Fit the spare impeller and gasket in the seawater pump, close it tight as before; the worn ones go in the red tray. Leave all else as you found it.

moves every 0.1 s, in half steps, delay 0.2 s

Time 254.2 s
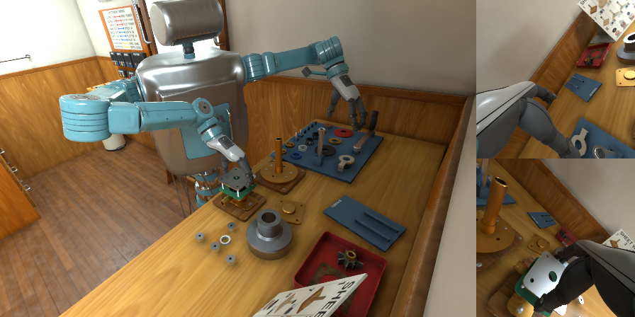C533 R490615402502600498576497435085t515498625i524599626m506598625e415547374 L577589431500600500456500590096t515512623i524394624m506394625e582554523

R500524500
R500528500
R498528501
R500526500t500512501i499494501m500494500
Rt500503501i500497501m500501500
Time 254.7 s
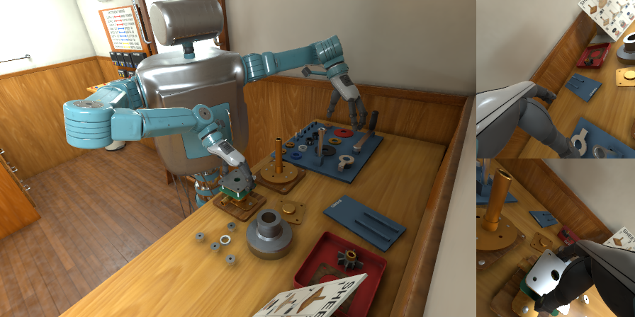C533 R490620402504600498576496435083t514499625i524601626m506594625e415551373 L577589431500600500456500590096t515512623i524394624m506394625e582554523

R497516499t500498500i500498501m500505500
Rt501498500i500498501m500507500
Rt501500500i500497501m500506500
Rt500500501m500504500
Rt500496500m500508500
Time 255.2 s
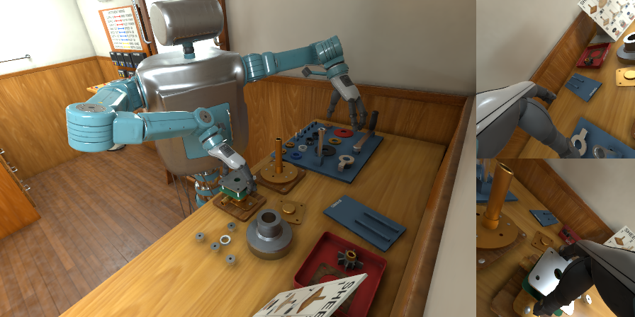C533 R490622402504600498575495435093t514494624i524606624m506598625e416553373 L577589431500600500456500590096t515512623i524394624m506394625e582554523

Rt501495499i499497501m500507500
Rt501497499i499498501
Rm500502500
Rt501500500
hold
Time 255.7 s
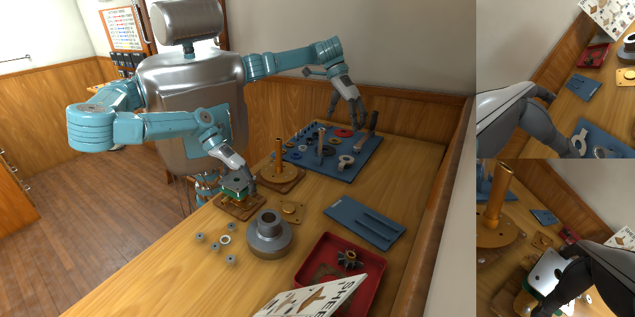C533 R490622402504600498575496435096t515486622i524606624m506606626e416553373 L577589431500600500456500590096t515512623i524394624m506394625e582554523

hold
Rt501502501
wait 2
Rt500503501
R500500500t500504501
R500494500
R498488501t500503501i501498501
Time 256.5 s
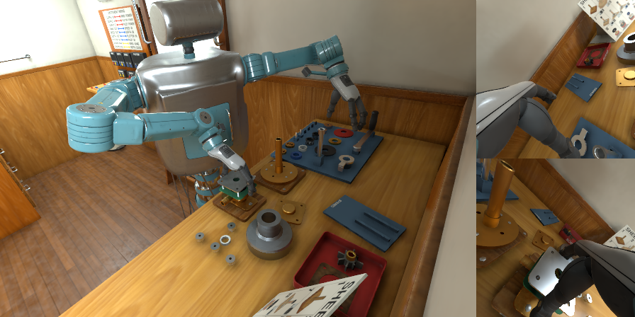C533 R489623402503600498576496435096t515487623i524606624m506606626e416553373 L577589431500600500456500590096t515512623i524394624m506394625e582554523

R498478501498500501500
R498476501496500501500t500501500
R498480501t500499500i500501500
R498486501
hold
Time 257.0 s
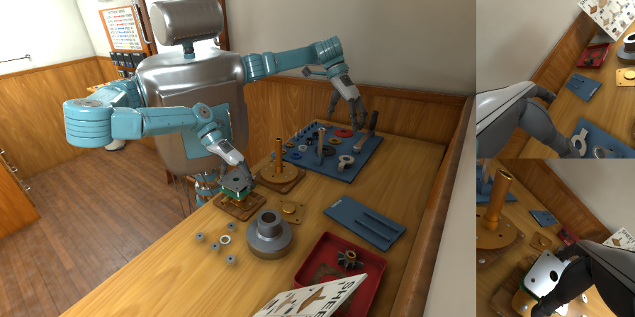C533 R489618402503600497576496435096t516490623i524604625m506606626e416550374 L577589431500600500456500590096t515512623i524394624m506394625e582554523

hold
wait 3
R499502498
hold
hold
hold
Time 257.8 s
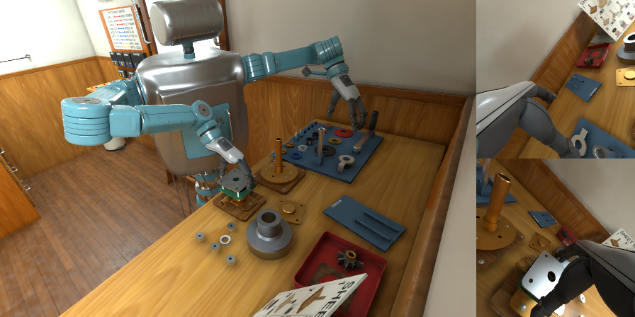C533 R489617402503600497576496435096t516488623i524605624m506606626e415549374 L577589431500600500456500590096t515512623i524394624m506394625e582554523

hold
hold
hold
hold
hold
R500502500
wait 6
Rt500507501i500495501m500497500
Rt500509501i500493501m500495500
Rt499508501i500493501
Rt499506500i500495500m500496500
Rt499500500i500501500m500496500
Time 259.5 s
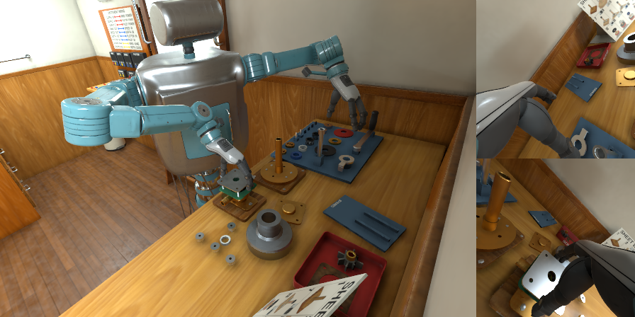C533 R489617402503600497576496435091t516495624i524599626m506602626e415549374 L577589431500600500456500590096t515512623i524394624m506394625e582554523

Rm500496500
Rm500495500
Rt501507501i499497500m500499500
Rt501516501i499493501m500497500
Rt501523501i499490501m500493500
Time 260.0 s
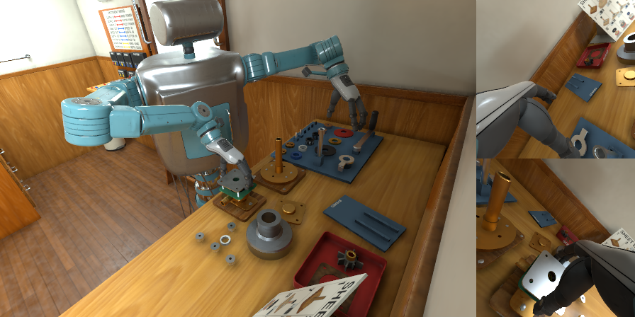C533 R489618402503600497576496435088t515495624i524599626m506598625e415549374 L577589431500600500456500590096t515512623i524394624m506394625e582554523

Ri500490502m500491500
Ri500488501m500489500
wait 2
R500498500t500520500
R500496500
R502494499
R502494499
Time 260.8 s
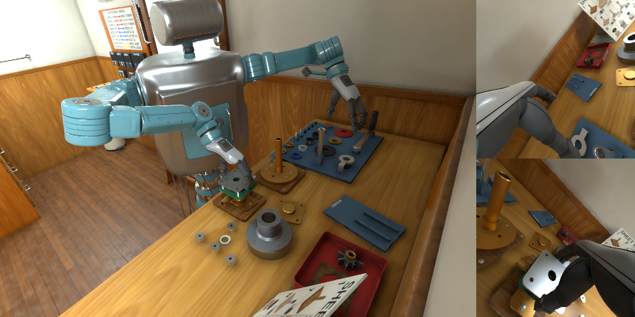C533 R489617402503600497576496435085t515498624i524598625m506598625e415549374 L577589431500600500456500590096t515512623i524394624m506394625e582554523

R503496497
R503498497501502502500
hold
hold
hold
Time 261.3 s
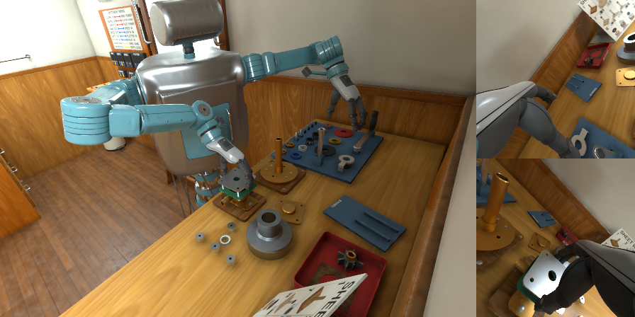C533 R489617401502600497575497434084t515499624i524598625m506598625e416549374 L577589431500600500456500590096t515512623i524394624m506394625e582554523

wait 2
R499500498497502499500
R499502498496504499500
R500504500
hold
R500504500
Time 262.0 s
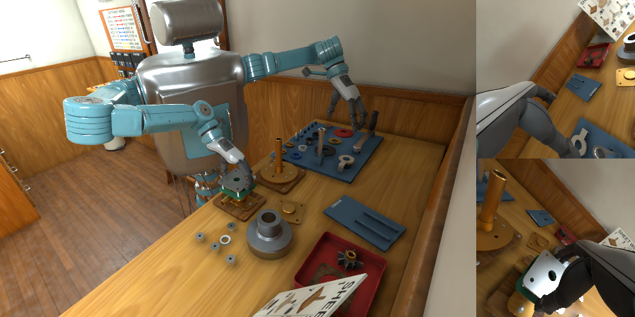C533 R489617401502600495574495433084t515499624i524598625m506598625e416549374 L577589431500600500456500590096t515512623i524394624m506394625e582554523

R500506500
R500506500
R500504500
hold
hold
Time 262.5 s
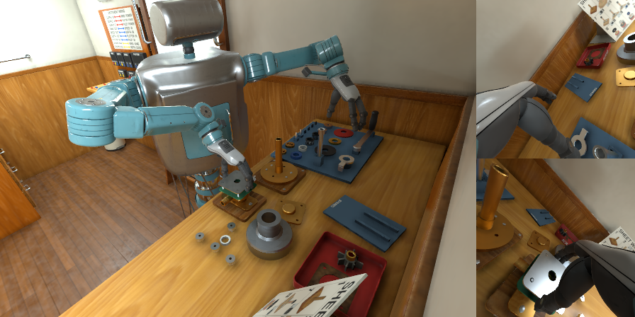C533 R489619401502600495574495433084t515499624i524598625m506598625e417550374 L577589431500600500456500590096t515512623i524394624m506394625e582554523

hold
R501502502
R500508500
R500514500
R500516500
R500516500
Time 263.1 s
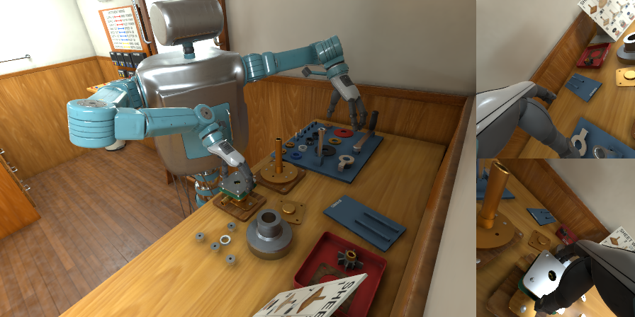C533 R489620401502600495574495433084t515499624i524598625m506598625e417551374 L577589431500600500456500590096t515512623i524394624m506394625e582554523

R500512500t500515501i499492501m500493500
Rt500505500i500497500m500498500
R500502500t500499500i500501500m500501500
Rt500499500i500501500m500501500
Rt500498500i500502500m500502500
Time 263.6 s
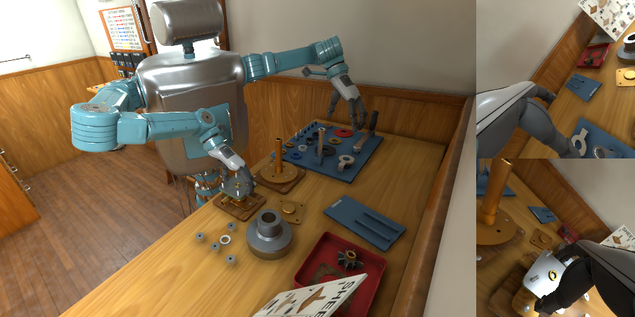C533 R489623401502600495574495433086t515498624i524598625m506599625e418553374 L577589431500600500456500590096t515512623i524394624m506394625e582554523

Rt500498500i500502500m500502500
Rt500494500i500505500m500505500
Rt501491499i500506499m500505500
Rt501494499i500503499m500504500
hold
Ri500502499
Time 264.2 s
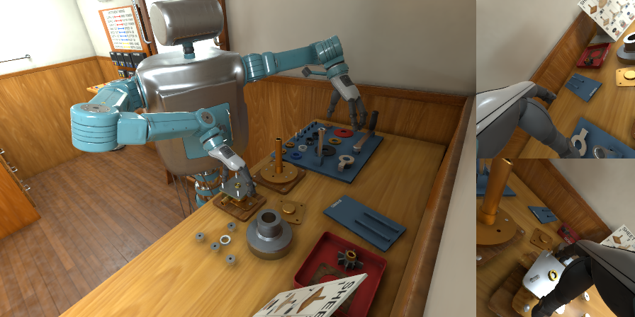C533 R489623401502600495574495433096t515488623i524604625m506606625e418553374 L577589431500600500456500590096t515512623i524394624m506394625e582554523

hold
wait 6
R500488500
R499474498
R497456492
R495446485e477454502
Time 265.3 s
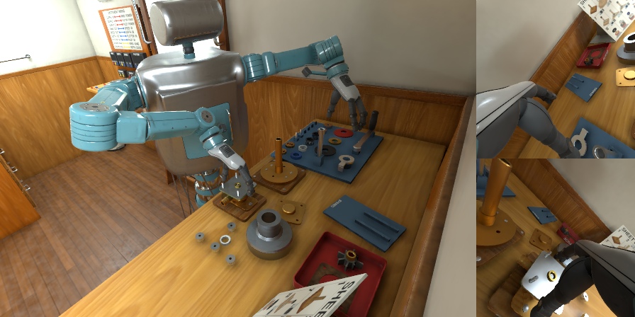C533 R489621401502600495574495433096t516487623i524602626m506606625e417551374 L577589431500600500456500590096t515512623i524394624m506394625e582554523

R496452482
R497468486
R499484492
hold
hold
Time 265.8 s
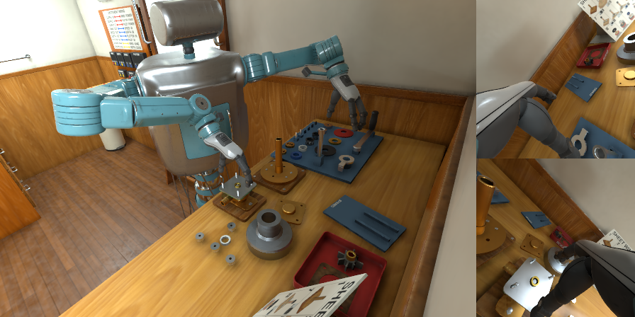C533 R488610398502600495574495433096t516487623i524602626m506606625e412544374 L577589431500600500456500590096t515512623i524394624m506394625e582554523

R500500500
Ri500504499
Ri499504499m500493500
Ri496503499m498467494
Ri493501499m499445473
Ri493501499m500450457
Rm502473461
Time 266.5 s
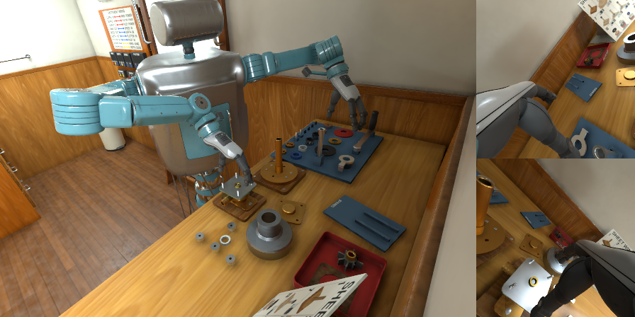C533 R488610397502600495574495433096t516487623i522605625m506594625e412544374 L577589431500600500456500590096t515512623i524394624m506394625e582554523

Rm501492478
Rm500498492
Rm500499495
R499500498t500503501i500496501
R497500484t500508502i500490501
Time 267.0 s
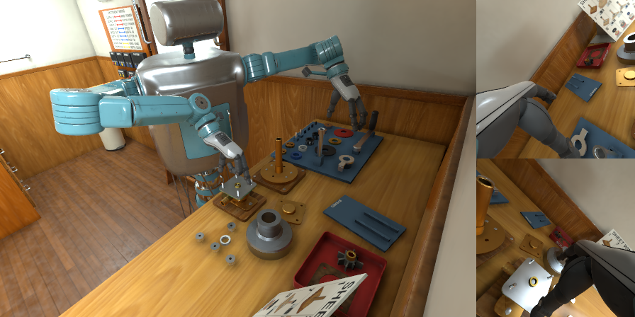C533 R488610397502600495574495433072t515487623i516604624m506544578e412544374 L577589431500600500456500590096t515512623i524394624m506394625e582554523

R492500465t500511501i500488500m500500499
R484506436503498501500t500511501
R478518412505498502500t500510498i500491490
R474540401505498502500t499510493i500488483
R475558403t499511486i500489484
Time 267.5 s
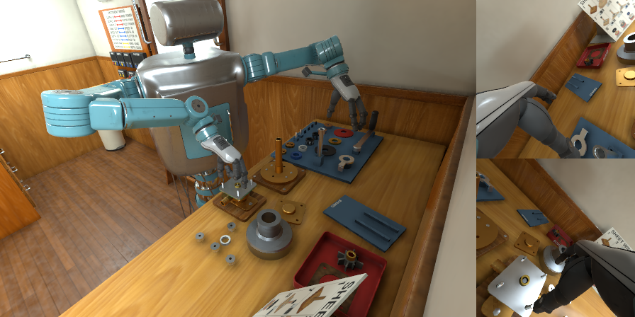C533 R487611390501600496574496433054t516498625i516590625m506544575e406544373 L577589431500600500456500590096t515512623i524394624m506394625e582554523

R478568412503498501500t501511484i500498492
R482570428503498501500t500504491i500498497
R488560453t500503496i500501500
R494546477500500500500t499502500i500498499m500500499
R499528492t500502498i500499500
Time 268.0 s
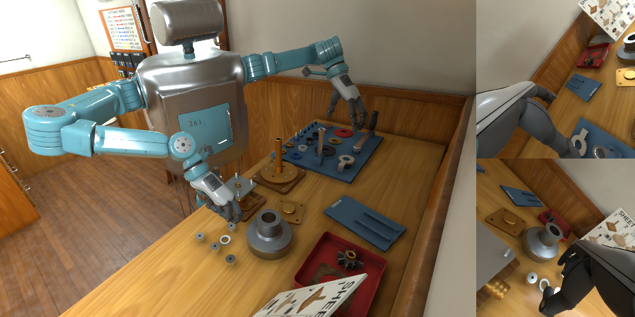C533 R480627365499600500575500434031t516515609i516577608m506544575e393555372 L577589431500600500456500590096t515512623i524394624m506394625e582554523

R501512497t500502499i500497499
R500504500t501506498i501494498m500500497
Rt501500499i500501500m500500501
Rt501499499i500502501m500500501
hold
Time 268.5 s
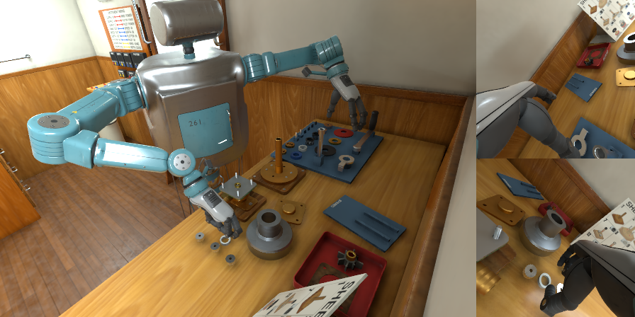C533 R480633363499600500576500434024t516519607i517573606m506544572e393557372 L577589431500600500456500590096t515512623i524394624m506394625e582554523

hold
R500506500
R500516500
R501530497
R501538497e508516499
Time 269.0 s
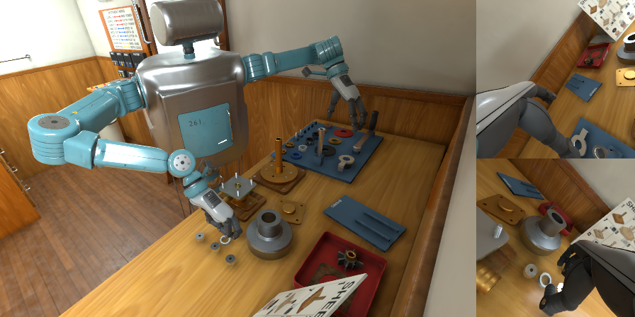C533 R480634363499600499576500434028t517517606i516576608m506544574e393558372 L577589431500600500456500590096t515512623i524394624m506394625e582554523

R499536498
R499530498
R499520498
R500510500t500503500i500497500
R501504502t500505500i500495500
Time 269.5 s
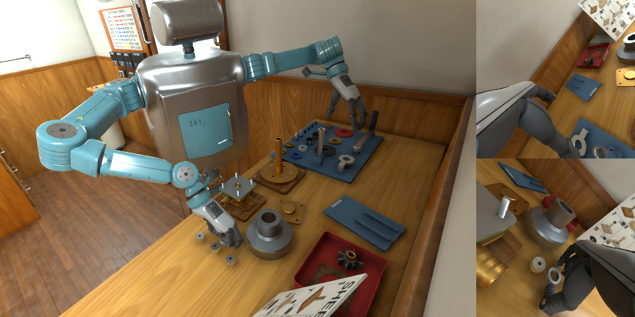C533 R480642363499600500576500434028t517517606i516576608m506544574e395563372 L577589431500600500456500590096t515512623i524394624m506394625e582554523

hold
Rt500503500i500495500
Rt500502500i500495500
Ri501495500
Rt500496500i501495500
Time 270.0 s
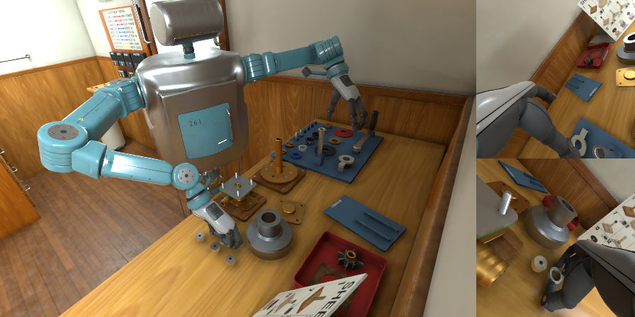C533 R480643363499600499576500434019t516523606i517569607m506544574e395563372 L577589431500600500456500590096t515512623i524394624m506394625e582554523

Ri501495500
Ri500495500
Ri500495500
Ri500496500
Ri501495500
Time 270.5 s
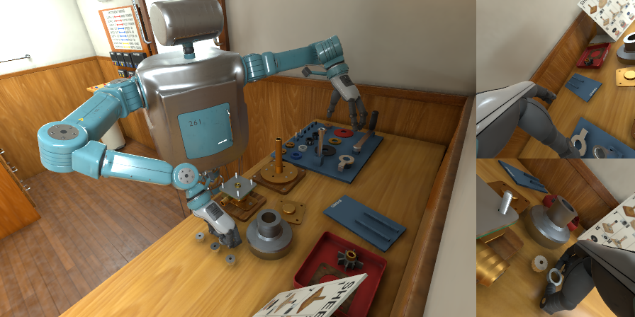C533 R480643363499600500576500434019t516519606i518563607m506544574e395563372 L577589431500600500456500590096t515512623i524394624m506394625e582554523

Rt500503499i500499499
Rt500505499i500498499m500500497
hold
Ri500497499m500500497
Rm500500497
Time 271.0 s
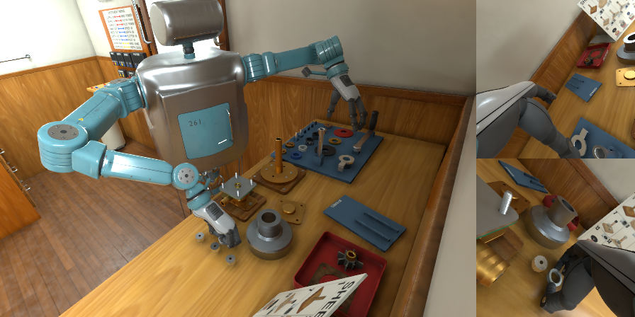C533 R480643363499600499576500434017t516521607i518562608m506544572e395563372 L577589431500600500456500590096t515512623i524394624m506394625e582554523

Ri501496498m500500497
Rm500500497
hold
R500498500m500500497
R500496500
R500490500
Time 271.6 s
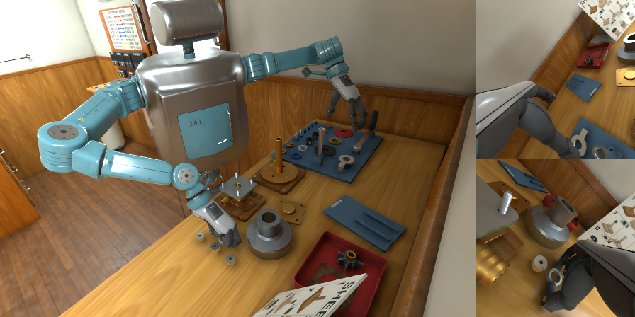C533 R480643363499600499576500434016t517522607i518562608m506544567e395563372 L577589431500600500456500590096t515512623i524394624m506394625e582554523

R500484500
R499480498
R499480498
R500480500
R500480500
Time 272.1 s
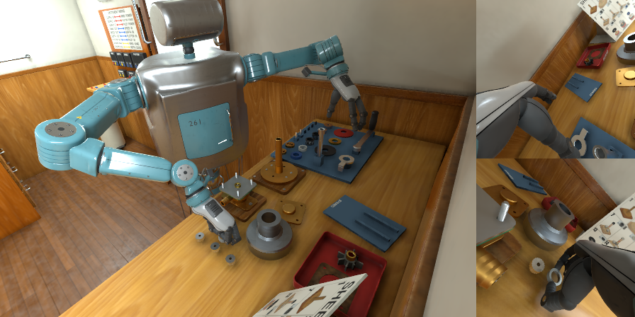C533 R480639363499600499576500434016t517522607i518562608m506544565e394561372 L577589431500600500456500590096t515512623i524394624m506394625e582554523

R500480500
R501478504
R505470513
R507460527
R513446544
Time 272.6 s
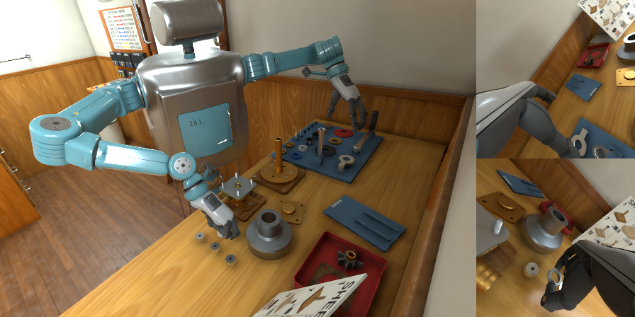C533 R480634363499600499576500434016t517522607i518562608m506544565e394558372 L577589431500600500456500590096t515512623i524394624m506394625e582554523

R517436555
R517434562e520456502
R518436564e527454504
R520446569
R522460575
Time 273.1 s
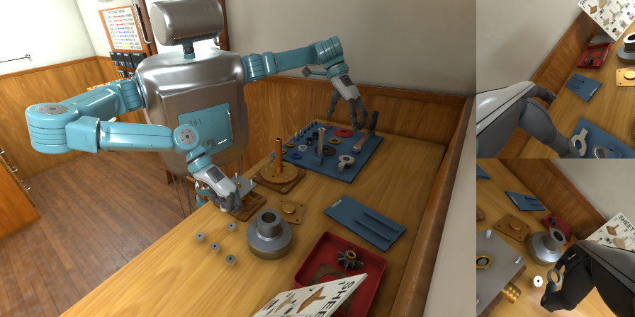C533 R483620375500600499576500434016t517522607i518562608m506544565e397550373 L577589431500600500456500590096t515512623i524394624m506394625e582554523

R523480579
R522498577
R517518562
R512532540
R507540519
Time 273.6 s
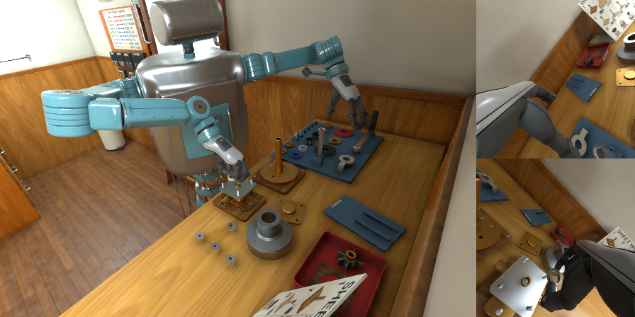C533 R489612396499600499576500434016t517522607i518562608m506544565e412545374 L577589431500600500456500590096t515512623i524394624m506394625e582554523

R502538506
R500526500
R499514498
hold
hold
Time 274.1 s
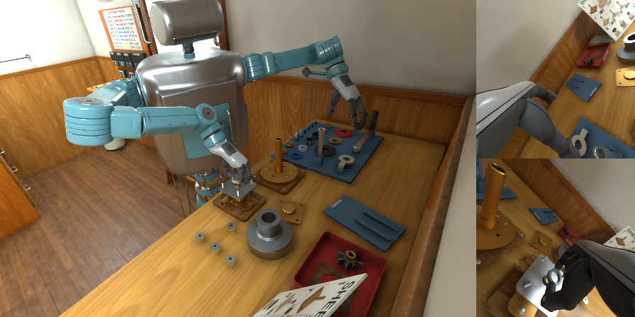C533 R490620400499600500576500434016t517522607i518562608m506544565e416550374 L577589431500600500456500590096t515512623i524394624m506394625e582554523

hold
R499502503
R499506503
R501508502
R500508500
R500512500
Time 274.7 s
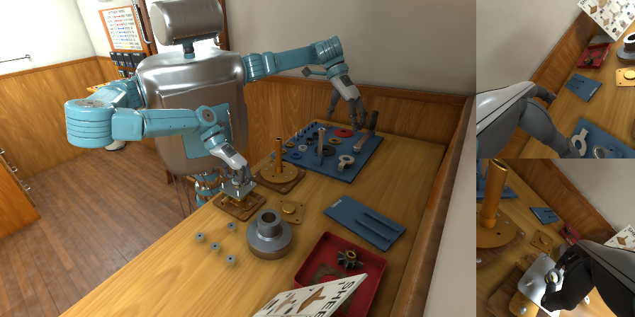C533 R490621400499600500575500434016t517522607i518562608m506544565e416551374 L577589431500600500456500590096t515512623i524394624m506394625e582554523

R500514500
R500514500
R500510500i500496499m500501499
Rt500501500i500499500m500501500
Rt500499500i500501500m500499500
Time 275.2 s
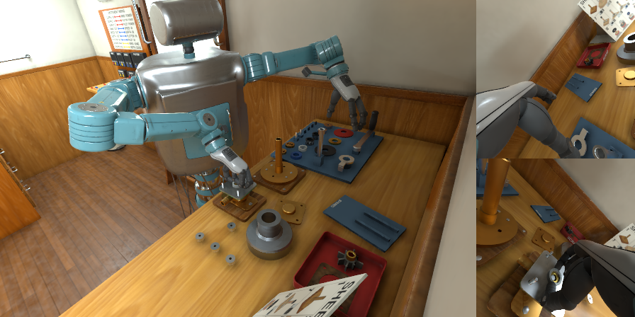C533 R490624400499600500575500434016t517522607i518562608m506544565e417553374 L577589431500600500456500590096t515512623i524394624m506394625e582554523

Rt500498500m500499501
Rt500497500i500502500
Rt499497500i500502499
Rt499495501i499507499m500500501
Rt499495502i499512499m500500505
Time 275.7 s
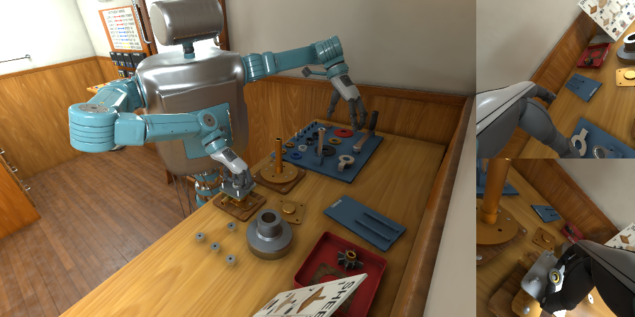C533 R490625400499600500576500434020t516519607i518565608m506543566e417553374 L577589431500600500456500590096t515512623i524394624m506394625e582554523

Rt500498501i499510500m500500506
Rt500501499i499506500m500500506
Rt500503498m500500504
hold
hold
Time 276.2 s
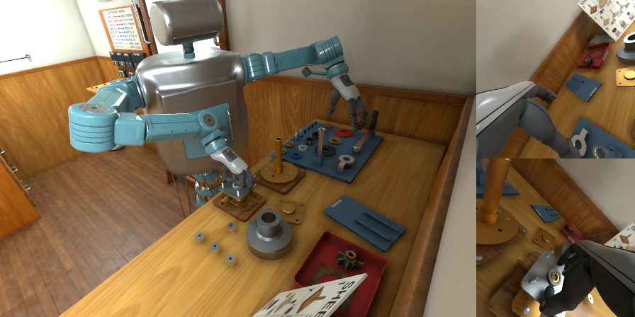C533 R490625400499600500576500434029t516516607i516576607m506543572e417553374 L577589431500600500456500590096t515512623i524394624m506394625e582554523

Rt501500500
hold
Rt500498500i500501500
R500490500
R500478500
R500460500m500500501
R504448499
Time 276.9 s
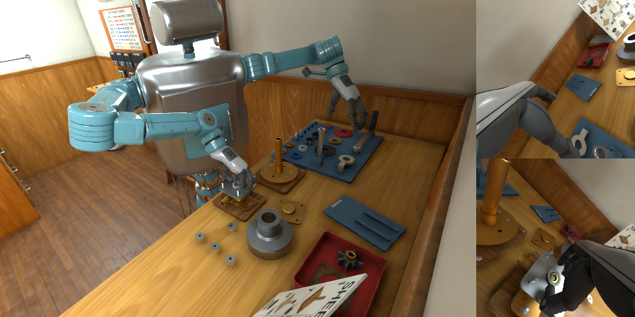C533 R490622400499600500576500435029t516516607i516577607m506543574e416552374 L577589431500600500456500590096t515512623i524394624m506394625e582554523

R519448493502496499500
R542458486500490500500e508468506
R570478476500482500500e531482510
R593498470500476500500
R601524467500476500500
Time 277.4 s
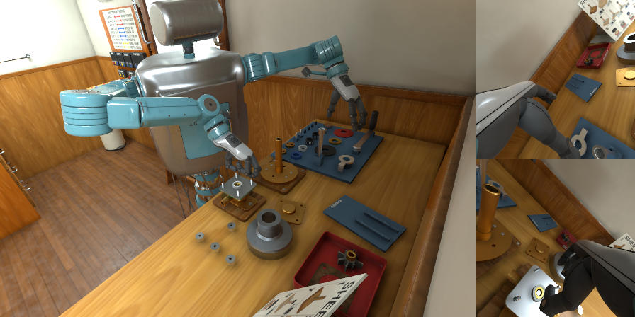C533 R496612398499600500579500438029t516516607i516577607m506543574e416545375 L577589431500600500456500590096t515512623i524394624m506394625e582554523

R595548469500478500500
R586570473499480498500
R574582475499482498500
R555576481499486498500
R536560488499490498500
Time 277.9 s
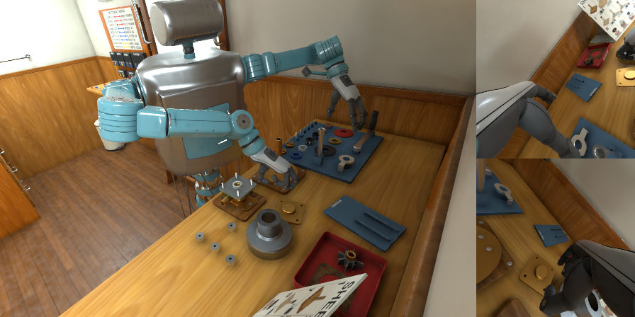C533 R523624389499600500590501457029t516516607i516577607m506543574e434555379 L577589431500600500456500590096t515512623i524394624m506394625e582554523

R518536496
R506518498
hold
R498502501
hold
